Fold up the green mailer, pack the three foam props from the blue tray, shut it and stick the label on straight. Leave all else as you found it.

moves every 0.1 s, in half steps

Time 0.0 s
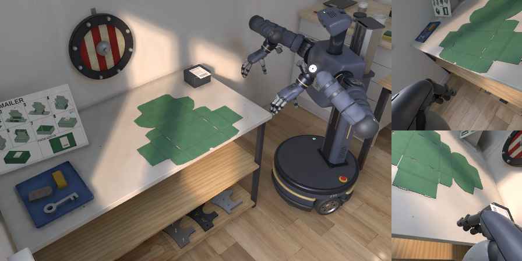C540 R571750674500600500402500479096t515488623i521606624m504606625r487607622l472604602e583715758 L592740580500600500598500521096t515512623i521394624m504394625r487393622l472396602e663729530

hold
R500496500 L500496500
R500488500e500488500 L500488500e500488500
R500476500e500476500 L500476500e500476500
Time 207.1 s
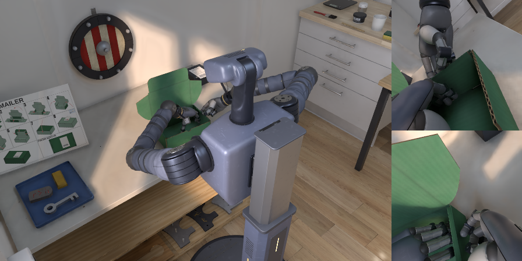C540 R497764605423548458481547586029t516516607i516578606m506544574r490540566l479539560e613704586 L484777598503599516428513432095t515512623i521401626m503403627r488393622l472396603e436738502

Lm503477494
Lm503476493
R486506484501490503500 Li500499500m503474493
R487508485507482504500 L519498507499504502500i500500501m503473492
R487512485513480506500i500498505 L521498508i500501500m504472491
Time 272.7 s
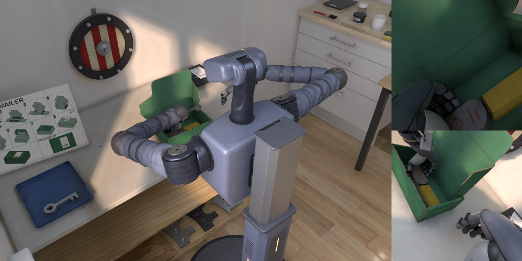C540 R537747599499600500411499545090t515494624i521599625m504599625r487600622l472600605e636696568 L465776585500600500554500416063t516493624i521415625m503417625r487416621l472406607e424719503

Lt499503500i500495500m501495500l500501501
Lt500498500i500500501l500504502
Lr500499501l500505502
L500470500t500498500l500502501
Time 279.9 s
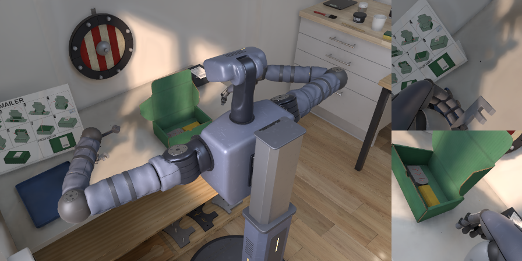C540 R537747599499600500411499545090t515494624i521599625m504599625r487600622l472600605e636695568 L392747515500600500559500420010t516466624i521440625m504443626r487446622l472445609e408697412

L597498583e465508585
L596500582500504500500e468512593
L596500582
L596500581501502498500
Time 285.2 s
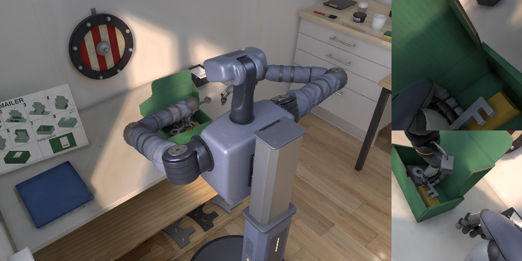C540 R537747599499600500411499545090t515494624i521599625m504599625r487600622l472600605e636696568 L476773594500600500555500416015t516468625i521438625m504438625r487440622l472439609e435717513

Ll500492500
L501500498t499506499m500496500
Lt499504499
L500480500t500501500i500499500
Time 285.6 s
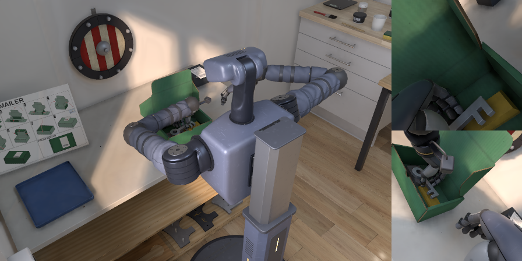C540 R537747599499600500411499545090t515494624i521599625m504599625r487600622l472600605e636696568 L476773594500600500554500416026t515475624i521434625m504434625r487433621l472431609e435717513

L500432500t500499501
R490500497500502500500 L495398488501500498500t500502501i500495500m500495500r500495500l500495500
R467500490500510500500 L485402468502500496500t500503500e460452481
R435500484500518500500 L468426447504500493500t500506500i500494500m500494500r500494500l500493500e441464458
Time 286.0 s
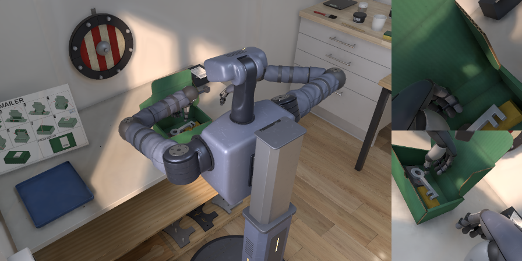C540 R534747599499600500412499548090t515494624i521599625m504599625r487600622l472600605e634697570 L475755591502600501554500416031t515476625i521430625m504430625r487429621l472428609e430709512

R402502477500528500500 L454450426506500487500t500509500i500491500m500492500r500492500l501492500e423488429
R382504473501534498500 L443466416508498479500t500505500i500495500m500495500r500495500l500495500e420504409
R375502470503536499500 L433474423508492470500t500510500i500490500m500490500r500490500l501493500e424510396
R375502470502536501500 L422476435508484461500e430516383
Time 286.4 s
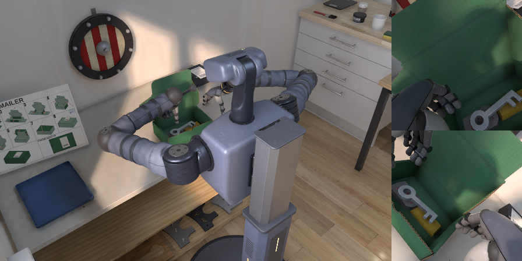C540 R510748593499600500426499567090t515494624i521599625m504599625r487600622l472600605e608709588 L464746575516598508557497418048t515484625i521422625m504422625r487421621l472420609e413708493

R375504473500536500500 L411476450509478449500e440518373
R382506478500532500500 L406474461511474441500l500497500
R395508487500524500500 L404476469509472440500l499497500
R411512499500514500500 L409478476507470441500
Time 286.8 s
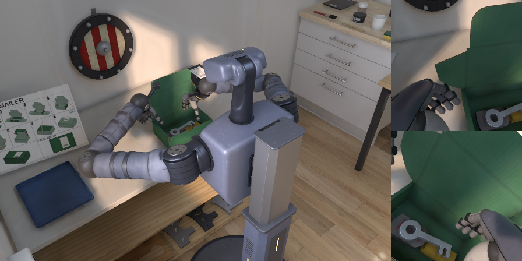C540 R484749589499600500444499583090t515494624i521599625m504599625r487600622l472600605e574716594 L445740566552583521566477429059t515490625i521416625m504416625r487416621l473414609e403712466

R426516511502506501500 L419478483504468442500l500499500
R444534515e453510492 L430480488500468445500
R471572510e485526490 L445482493494466448500
R494596504e506542487 L460482500486464451500
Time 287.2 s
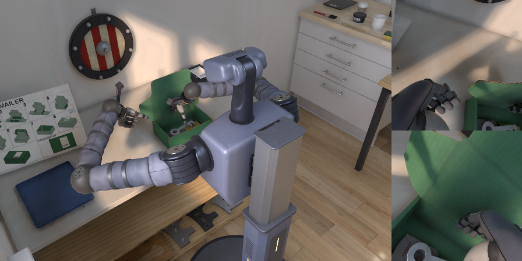C540 R471758591500600501446499584090t515494624i521599625m504599625r487600622l472600605e563719592 L430735564574555538566448446059t515491625i521416625m504416625r487415621l473413609e402714453

R504590500e515542487 L475482510477462455500
R504572500e510532489 L489482517472460457500
R503554499 L497482521467460459500
R501544498 L500484522464462460500
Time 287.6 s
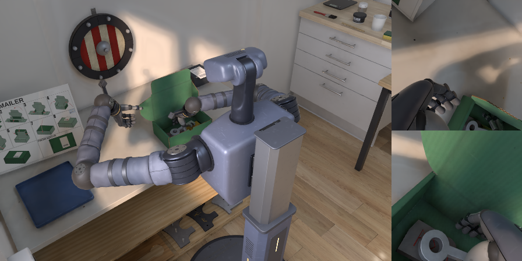C540 R472775591499600501446499584090t515494624i521599625m504599625r487600622l472600605e564727590 L426730567576538552555419479059t515491625i521416625m504416625r487415621l473413609e402712459

R500538500 L502482523464462460500
R502532501 L504484520469468467500
R503528499 L501492512482484482500
Rt501502501m500502501 L499502506494496495500
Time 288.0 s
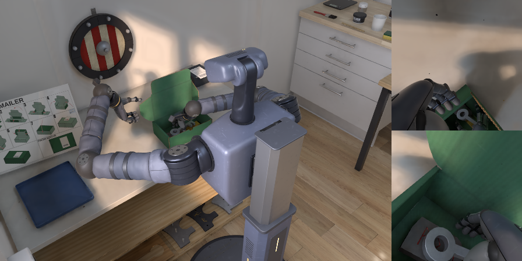C540 R471778591498600502446498584091t514493624i521599625m504598625r487600622l472600605e564729589 L427726571572533561536407508059t515491625i521416625m504416625r487415621l473413609e403710467

Rm500503501
Rt502503501
Rm501504501
Rt502504501
Rm501505501 L495504506
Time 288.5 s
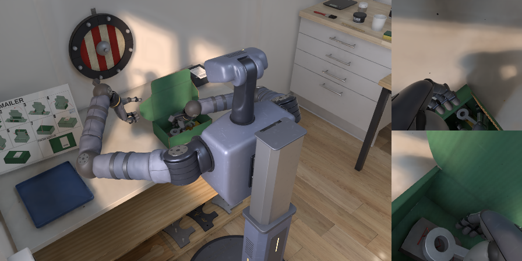C540 R471778591498600502446498584091t514493624i521599625m504597625r487600622l472600605e564729589 L427726571572533561536407508059t515491625i521416625m504416625r487415621l473413609e403710467

Rt502504501
hold
Rt503504501m501505501 L497502505
Rm501506501
Rt503505501
L499498511488488488500e501488512
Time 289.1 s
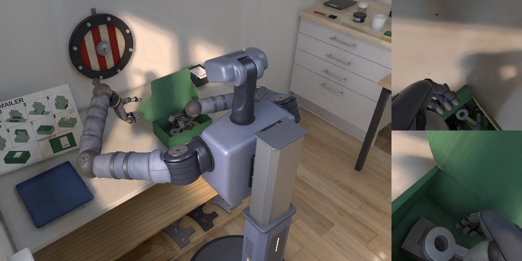C540 R471778591498600502446498584090t514494624i521599625m504598625r487600622l472600605e564729589 L427727572572533561536407508059t515491625i521416625m504416625r487415621l473413609e403710468

Rm501506501 L498490521472472471500
Rm501506501 L499486529464462460500
Rt504505501 L501484530462460459500
Rm501507501 L502484528464462460500
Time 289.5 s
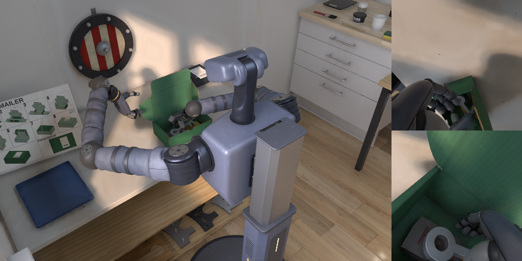C540 R471778591498600502446498584090t514494624i521599625m504598625r487600622l472600605e564728589 L427723576564531571506407536059t515491625i521416625m504416625r487415621l473413609e405707476

L504484529464464460500
L513488533470468465500
L524490538477472473500
L538494545486482484500e514480531
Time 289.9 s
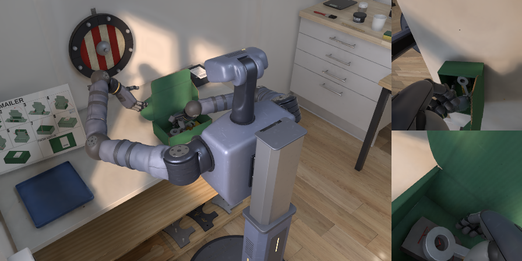C540 R471778591498600502446497584090t514494624i521599625m504599626r487600622l472600605e564728589 L430719583553533578471420553059t515491625i521416625m504416625r487415621l473413609e408705485

Rt504505501 L551500550496490494500e506450521
L561504552504496500500e505438518
Rm501508500e503512495 L567506550507498504500e511446523
L551510532522504513500e498474495
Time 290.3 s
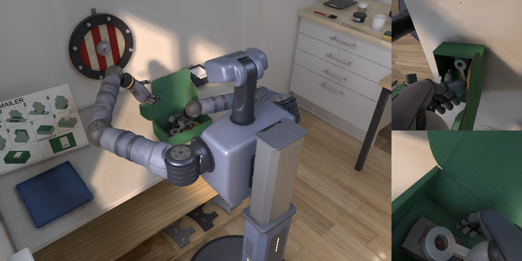C540 R471778591498600502446497584090t515494624i521599625m504599626r487600622l472600605e564729589 L444719593550531581468420551059t515491625i521416625m504416625r487415621l473413609e410694490

Rt505505501 L526514502544512524500e475504455
L510518480557514530500
L507518477558514533500
Rt504506502 L510516480557518534500
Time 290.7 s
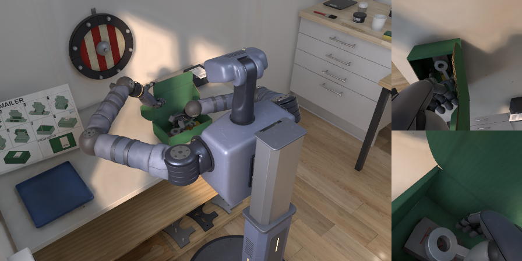C540 R471778591499600502446498584093t514494624i521599625m504603625r487600622l472600605e565729589 L449721591553510584490402518060t515491625i521416625m504416625r487415621l473413609e405697479

Rt505506502m500502501 L508518484554522535500
Rm500501501 L506520487551524536500
Rm500503500 L503522490548526539500e494534466
Rt502506501i499498501m500499500 L499530497546528543500t495497499e498532477
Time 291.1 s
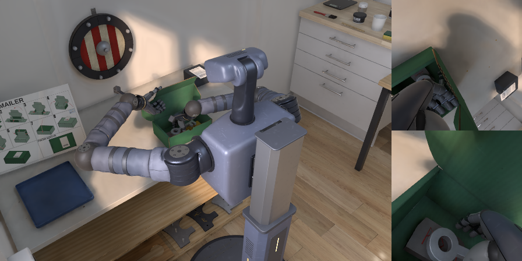C540 R471778591499600502446498584093t514494625i521599625m504604625r487600622l472600605e564729589 L452723586567496574517404479062t519493625i519417625m504416625r487415621l473413609e402704469

Rt501510501i499495501m500497500 L496542505543528543500i502498500e502538483
Rt501515502i500493501m500496500 L492552512531520533500t494495499i503496500e506540496
Rt501514502 L485556517513508515500t493495500e507532504
Rt501512502i500498501 L483558521495496496500t493494500i502495500e508524511
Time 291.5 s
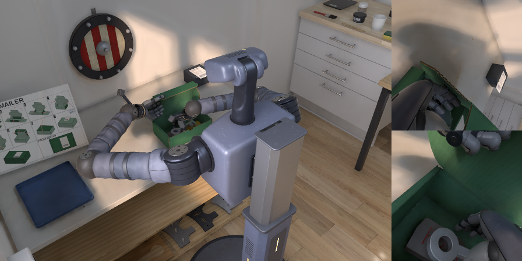C540 R471778591499600501446498584091t514494624i521595626m504604624r487600622l472600605e564729589 L452731587578497563533417455061t518493624i521418625m504416625r487415621l473413609e403711468

Rt501509502i500499501m500496501 L484556523483488480500t493494500i502495500
Rt501507501i500500501m500497501 L486544520481488480500t494493500i501495500
L489528513486492487500t495492500i501495500
Rt502510502i500499500m500497501 L487496498489494490500i501495500
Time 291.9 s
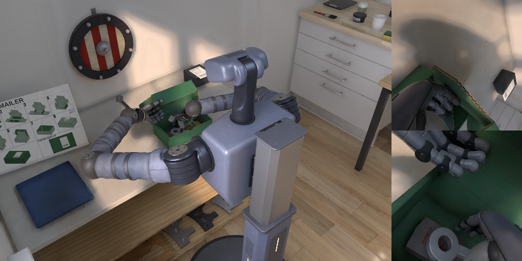C540 R471778591498600501446498584090t513494624i521595627m504603625r487600622l472600605e564729589 L450738589573494569525410465062t513493624i522416626m504416625r487415621l473413609e404714470

Rt502511502 L479462483486492487500t498491500
L458448468483490485500i499500500
L433454454479488483500t502494500i499503500
L424472451481490484500t502497500i499503500
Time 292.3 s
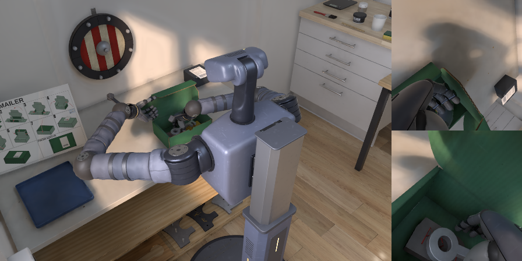C540 R471778591498600501446498584090t514494624i521595627m504602625r487600622l472600605e564729589 L441729582566495575517404478056t511485624i522414626m504416625r487415621l473413609e401708462

L422486460487496491500t503503500e492484454
L429500472497506505500t503505500
L438506485510518520500t502505500
L450516498520528532500
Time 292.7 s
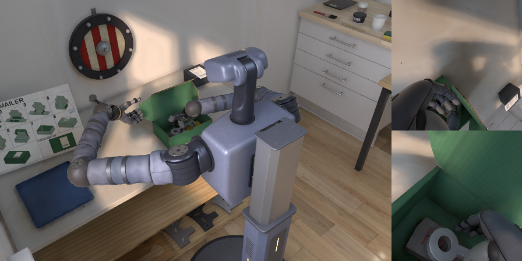C540 R471778591498600501446498584090t513494624i520595627m504603625r487600622l472600605e564729589 L426727574570499572520404479058t514489624i521415626m504416625r487415621l473413609e400707454

L457520506529536541500
L463520511531538546500
L464520514533538547500t500498500i500501500m500502500r500502500l500502500
L467522517534534548500t501496500m500501500r500503500l500503500
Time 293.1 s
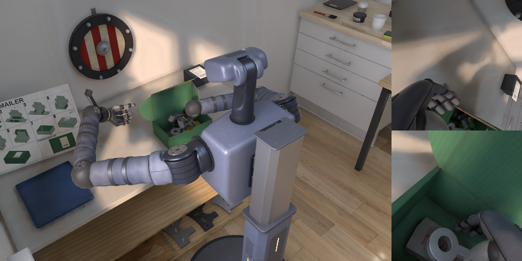C540 R471778591498600501446498584090t513494624i520595627m504602625r487600622l472600605e564729589 L419731574585511551540423450059t515490624i521415626m504416625r487416621l473414609e402712458

L470524521536530549500t500499500r500501500l500501500
L475526528539524548500t500496500i500502500m500501500r500501500l500501500e508520520
L481530535540516546500t501489499i499506499m500504499
L486536542544510546500t501500500i499500500m500501500
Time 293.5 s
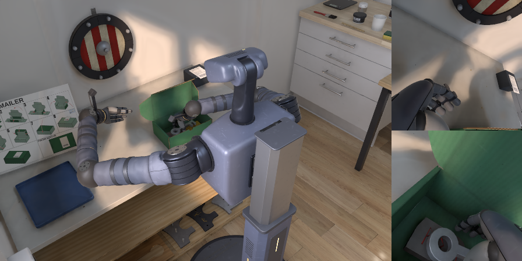C540 R471778591498600501446498584090t513494624i520595627m504602625r487600622l472600605e564729589 L413737579586530541550458424051t515484624i521418625m504418625r487418621l473416609e404718463

L492538552549506546500t500504500i500501500
L503538553543502539500i500499500
L517532551534500530500
L516522535520500519500
